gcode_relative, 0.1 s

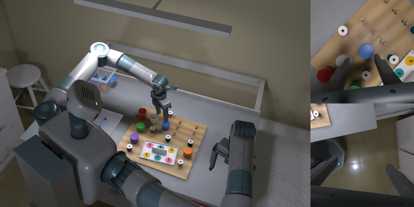R 334 -504 362, 0 0 -100, 0 -100 0, 128. L 620 29 102, 13 -4 -99, -30 -95 0, 63. Base. Camera -430 -724 1431, 57 44 -69, 64 -77 4

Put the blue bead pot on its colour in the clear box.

T2 G91 G1 X-0.2 Y-1.4 Z-0.1
